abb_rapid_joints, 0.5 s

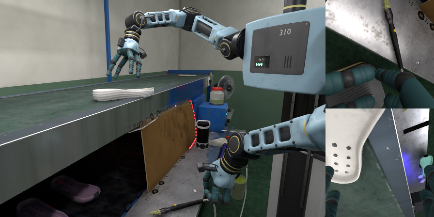R joints -20 122 17 101 -51 56 79, 516 -332 1177, 33 27 -91, -45 89 10, 112, tips 18 -66 131, 19 65 131, -19 65 131, -19 -65 132. L joints 63 30 -116 107 -145 34 -2, 331 -17 815, 14 -49 -86, -29 -85 43, 0, tips 1 0 132, 19 -13 106, -19 -13 105, -19 12 106. Torso joints 799. Camera 718 503 1220, -39 -90 -21, -92 40 0
T_ROB_R: MoveAbsJ [-20.2,122.0,17.5,101.1,-51.4,56.1,79.2], vmax, fine, tool0;
T_ROB_R: g_MoveTo 111.7;
T_ROB_R: Set_thumb [18.5,-66.2,130.9];
T_ROB_R: Set_index [18.6,64.7,131.2];
T_ROB_R: Set_middle [-18.6,64.6,131.3];
T_ROB_R: Set_ring [-18.6,-64.5,131.6];
T_ROB_L: MoveAbsJ [62.7,30.3,-116.4,106.7,-144.6,34.3,-2.0], vmax, fine, tool0;
T_ROB_L: g_MoveTo 0.0;
T_ROB_L: Set_thumb [1.2,-0.1,132.4];
T_ROB_L: Set_index [18.6,-12.8,105.7];
T_ROB_L: Set_middle [-18.6,-12.9,105.0];
T_ROB_L: Set_ring [-18.6,12.5,105.6];
Set_torso [799.3];

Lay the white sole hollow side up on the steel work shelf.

T_ROB_R: MoveAbsJ [-19.9,125.8,14.7,99.0,-52.2,57.9,85.1], vmax, fine, tool0;
T_ROB_R: Set_thumb [18.5,-66.6,130.9];
T_ROB_R: Set_index [18.6,66.2,130.8];
T_ROB_R: Set_middle [-18.6,66.0,130.9];
T_ROB_R: Set_ring [-18.6,-66.0,131.2];
T_ROB_L: Set_thumb [1.1,0.0,132.3];
T_ROB_L: Set_index [18.6,-13.1,106.0];
T_ROB_L: Set_middle [-18.6,-13.2,105.7];
T_ROB_L: Set_ring [-18.6,12.8,105.7];
